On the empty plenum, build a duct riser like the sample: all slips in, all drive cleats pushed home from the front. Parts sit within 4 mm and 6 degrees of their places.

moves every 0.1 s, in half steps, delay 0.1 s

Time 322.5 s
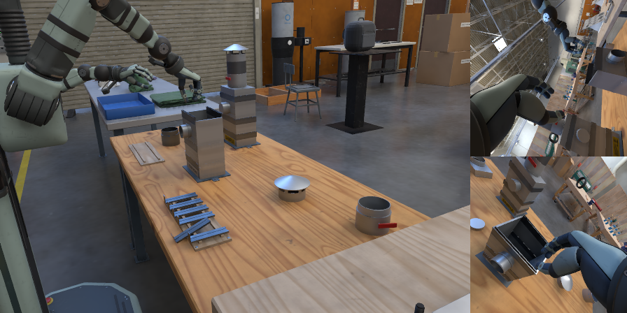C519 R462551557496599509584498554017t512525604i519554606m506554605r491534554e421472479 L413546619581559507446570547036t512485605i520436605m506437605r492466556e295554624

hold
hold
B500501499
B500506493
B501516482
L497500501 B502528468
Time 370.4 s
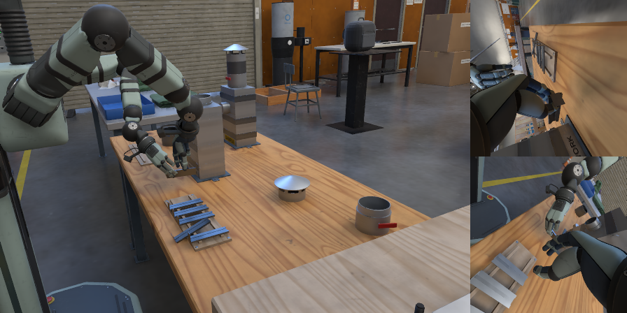C519 R460594503502600493458507590032t513517605i520562606m505562605r491534555e437493446 L445612538560577523459505591000t513469604i520457605m506455605r491464547e397526604

R512568477511498502500
R506550483507498500500
R503528492
R499510497502500501500
hold
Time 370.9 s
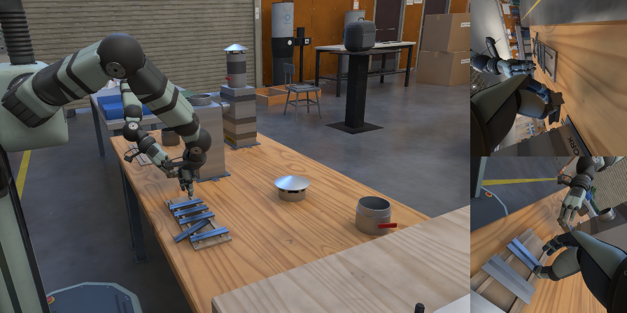C519 R463609498501600500457500590032t513517605i520562606m505562605r491534555e444507444 L445612538560576522460505591000t513469603i520457605m506455605r491464547e397526604

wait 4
R498498503
hold
R496498502
hold
hold
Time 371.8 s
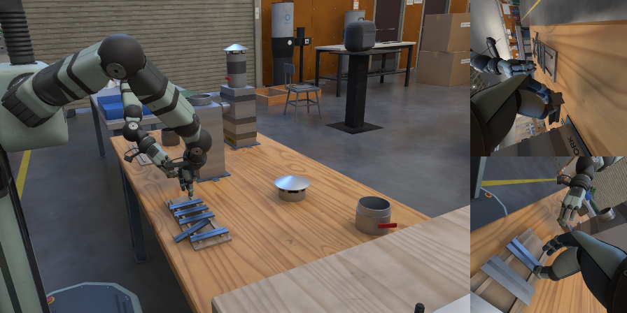C519 R463609499500600500457499590032t513517605i520562606m505562605r491534555e444507444 L445612538560576522460505591000t513469603i520457605m506455605r491464547e397526604

L501498503494496491500
L504498505488494485500
L505498508489494488500
L507498507492496490500
L506498506494498494500
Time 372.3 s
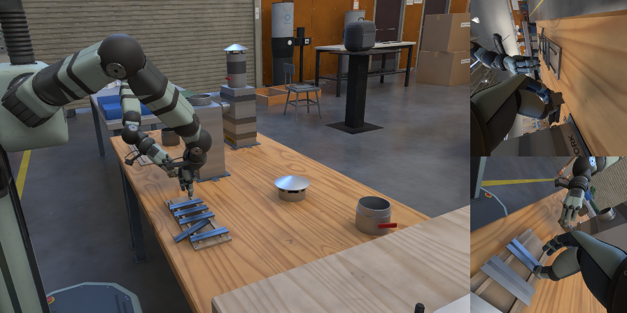C519 R463609499500600500457500590032t513517605i520562606m505562605r491534555e444507444 L447611539565573520457515589000t513469603i520457605m506455605r491464547e395531606

R498498499 L504498505
hold
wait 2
L499498502
L502498504
L504500505
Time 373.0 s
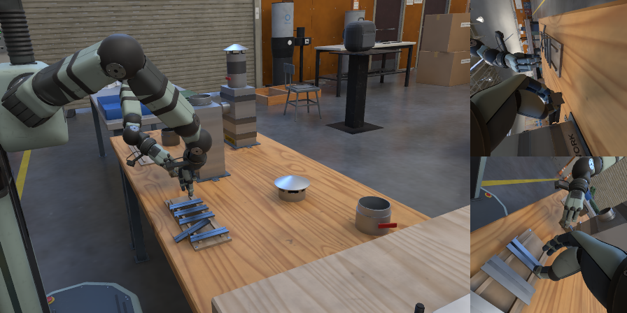C519 R463609498500600500457500590032t513517605i520562606m505562605r491534555e444507444 L448611540567572519457517589000t513469603i520457605m506455605r491464547e395532607

L504500505
L504498505
L506498506
L506498506503498499500
L497498501500500500500
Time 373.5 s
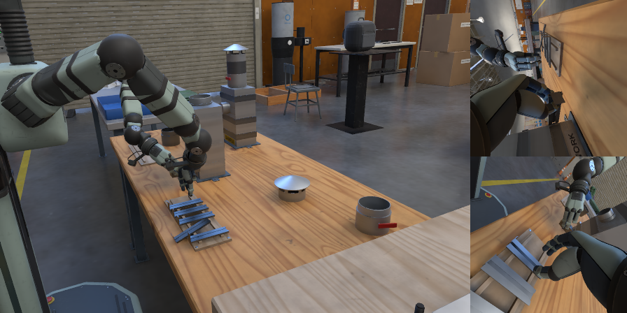C519 R463609498500600500457499590032t513517605i520562606m505562605r491534555e444507444 L449612540566572518457517589000t514468603i520457605m506455605r491464547e395532607

hold
L496500502500500500500
hold
hold
hold
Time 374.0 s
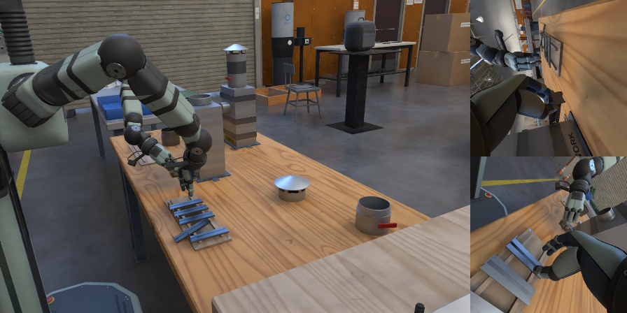C519 R463609499500600500457500590032t513517605i520562606m505562605r491534555e444507444 L448612540566573519457517589000t514468603i520456606m506455605r491464547e395532607

L494498498501500498500
L489496495503500499500
L490496496502502501500
L497498501
hold
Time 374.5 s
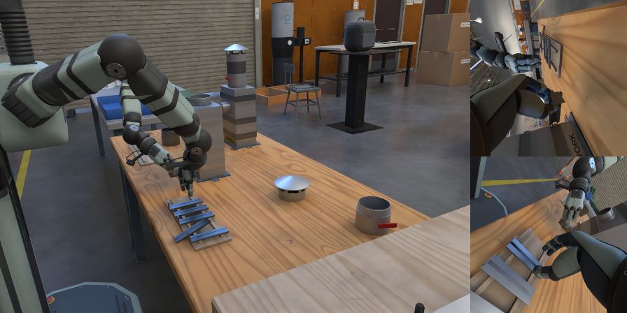C519 R463609498500600500457499590032t513517605i520562606m505562605r491534555e444507444 L447611540566572519457516589000t514468603i520456606m506455605r491464547e395531606

L499498502
hold
hold
hold
L499500502501502498500
L501500503503504499500
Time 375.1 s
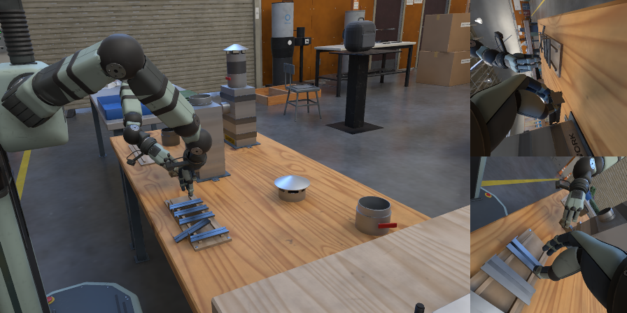C519 R463609498500600500457500590032t513517605i520562606m505562605r491534555e444507444 L448611540566572519458516589000t514468603i520456606m506455605r491464547e395531606

L502500504
L503498502
L503498502
L502498504500498500500
L502498504
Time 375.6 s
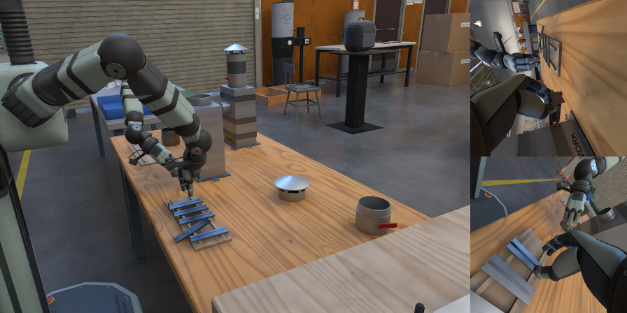C519 R463609498500600500457500590032t513517605i520562606m505562605r491534555e444507444 L449611541567572519459514590000t514468603i520456606m506455605r491464547e395530606

L504498505503498499500
L506498506
L507498504t500491497
L507498504
L506498506
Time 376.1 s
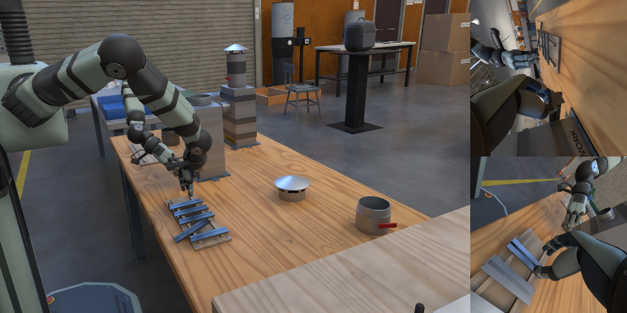C519 R463609498500600500457500590032t513517605i520562606m505562605r491534555e444507444 L451611542566572520458513590000t514468603i520457606m506455605r491464547e395530606

L504498505498502499500
hold
L497500501500500500500
hold
hold
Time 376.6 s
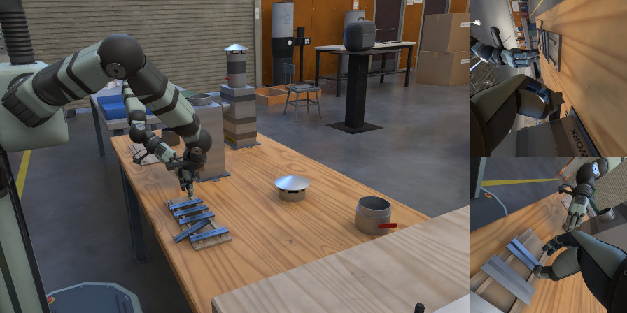C519 R463609499500600500457500590032t513517605i520562606m505562605r491534555e444507444 L452611542567572520458514590000t513469604i520457605m506455605r491464547e395529606

L497498501
R497500501 L499498502
R497510501 L508498505498498499500
R497522501 L520498510
R497532501 L526498514498498499500
R497536501 L530498517498498499500
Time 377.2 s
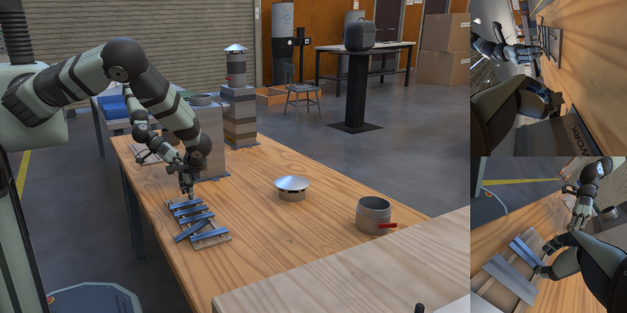C519 R463613498500600500457499590032t513517605i520562606m505562605r491534555e445509444 L455611544567572520457515589000t513469604i520457605m506455605r491464547e395529606

R497530501 L528498516e498506506
R497518501501500498500t500502500i500497500m500498500 L521498511t500493498i499504499m499503499e499506502
R499508502t500505500i500494500m500495500 L510498506t500498500i500501500m500501500
R497504501t500505500i500494500m500495500 L499496502t500501500i500499500m500499500
Rt500505500i500494500m500495500
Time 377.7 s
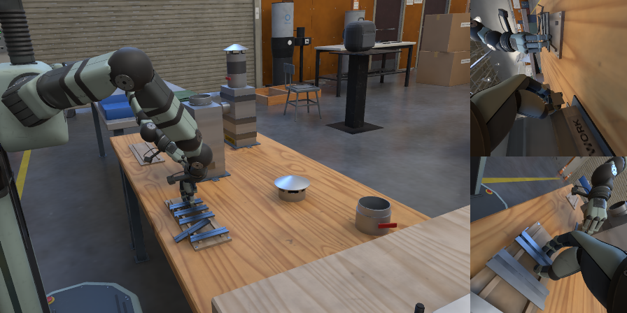C519 R463619498500600501457499590026t513520605i520558606m505559605r491534555e447514446 L461611547567572520457515589001t513469604i520456606m505455605r491464547e395530606

Rt500500499i500494500m500495500 Lt500501499i500499499m500499499
Rt500502499i500498499m500499499 Li500499500m500499500
Rt501510497i499495498m500497498r500500499 L497498501t500503500i500497500m500497500
Rt502519495i499493497m500495497r500500497 L497488501t500506500i500493500m500493500r500501502
Rt502522494i499491497m500492497 L496476500t500506501i500492500r500501504
